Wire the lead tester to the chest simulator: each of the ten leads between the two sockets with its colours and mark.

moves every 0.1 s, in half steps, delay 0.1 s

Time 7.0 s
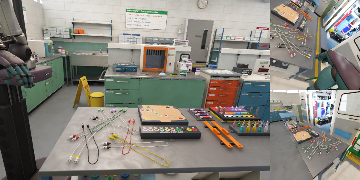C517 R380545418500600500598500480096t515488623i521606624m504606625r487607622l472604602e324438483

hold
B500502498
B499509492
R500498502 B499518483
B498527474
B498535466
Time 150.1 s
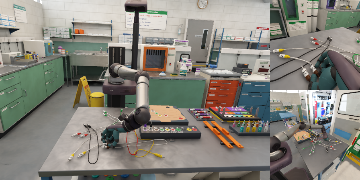C517 R470622422462585463427497568011t518528606i517565607m507543574r490540566l478539560e514555509

hold
Ri499501501
hold
Rr500501500
hold
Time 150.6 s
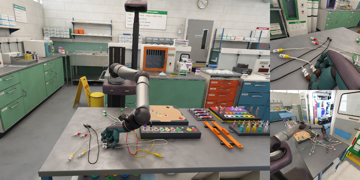C517 R470622422462585463427497568011t518528606i517566607m507543574r491540566l478539560e514555509

hold
hold
Rr499500500
Rt500505501i500496501
Rt500505500
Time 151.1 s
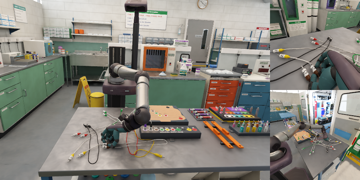C517 R470622422462585463427497568011t518528606i517566607m507543574r490540566l478539560e514555509

Ri501495500
Ri501495500
Ri500495500
Rt499499500i500495500
Rt499497500i500495500
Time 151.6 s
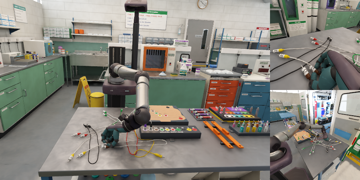C517 R470622422462585463427497568003t518533606i518559608m507543574r490540566l478539560e514555509

Rt499500500i500499500
Rt500505498i501497498m500500498r500500498l501500499
Rt500509497i501494497m500500497r500500497l501500497
Rt501510496i502492496m500500497
Rm500500497r500500497l501500497
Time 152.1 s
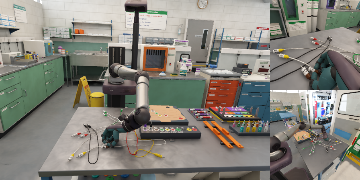C517 R470622422462585463427497568000t518534605i519556607m507544572r490540564l479539558e514555509

Rt501509496i501492496m500500497r500500497l501501497
Rm500500497
Rm500500497r500500497l500500498
Rm500500497l500500498
Ri502491496m500500497r500501497l500500498
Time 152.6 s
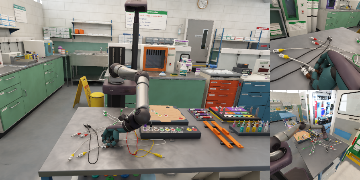C517 R470622422462585463427497568000t518535605i519556607m507544568r490540561l479540555e514555509

hold
Rm500500497r500501498l500501498
hold
hold
Rt501509496m500501499r500501499l500501499
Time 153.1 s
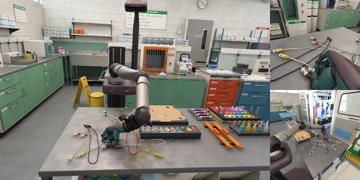C517 R470622422462585463427497568000t518535606i520556607m507544563r490542557l478541551e514555509

hold
hold
Rr500501499
hold
hold
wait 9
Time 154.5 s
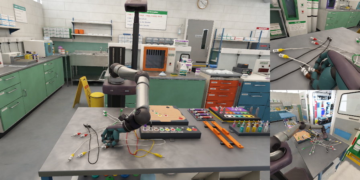C517 R470622422462585463427497568000t518535606i520556607m507545563r490542556l478541551e514555509

hold
hold
hold
hold
hold
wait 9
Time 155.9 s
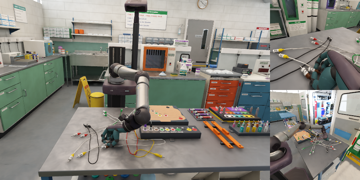C517 R470622422462585463427497568000t518535606i520556607m507545563r490542556l478541551e514555509

hold
hold
hold
hold
hold
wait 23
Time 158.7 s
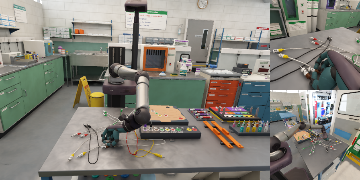C517 R470622422462585463427497568000t518535606i520556607m507545563r490542556l478541551e514555509

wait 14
R496494502t501511495i501489494
R496484502t502515493i502486492
R498462506t502515492i502486491
R504438510500496500500t501512494i502489493
R512418522506486496500t501507497i502493496r500501500
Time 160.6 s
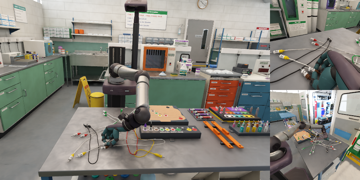C517 R470618423462585463427497568000t518536606i519556608m507545563r490542556l478541551e515551510

R518406532512472490500
R529404546518460486500
R537410558524450484500t501509496i501491495
R545424567528442486500t501511495i501490494
R549438573532436488500t501512494i501488493
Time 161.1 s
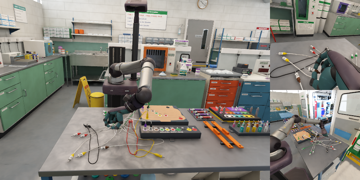C517 R476601430477591465413497550000t518535606i520556608m507545563r490543556l478541551e524532521

R551452573536432490500t501514493i501487492
R551462571538432494500t502515491i501485490
R549472567538434498500t503516491e495430566
R551478565538434500500e493440562
R551484563538434504500e491448556
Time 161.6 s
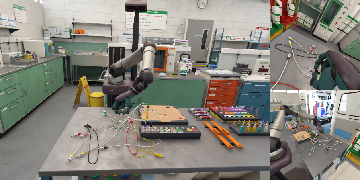C517 R488590447497599485400496499000t518536606i519556608m507545563r490543556l478541551e525509540

R551486563536432508500t502514492i503487491
R553490563536432514500t501509495i502491495
R553490563534432516500t500507496i501493496
R555494565532434520500t501508496i502492495
R555496565528434522500i501493496
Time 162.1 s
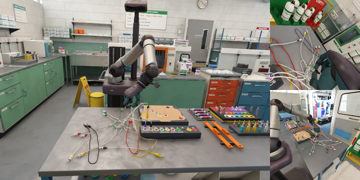C517 R499587462490599511415497448000t518536606i519556608m507545563r490543556l478541551e523498554

R559500567526432526500t501507496
R559500571524432528500
R561502573520432530500
R561504577516434532500
R565506583512434534500
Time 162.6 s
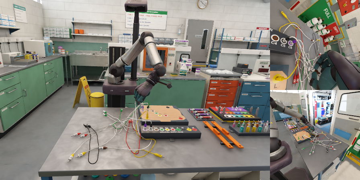C517 R511587477462591517454497411000t518535606i519556608m507545563r490543556l478541551e522492568

R567508589510434536500
R573514597506434536500
R575522601502438534500
R567536593498446530500
R553550577498460522500
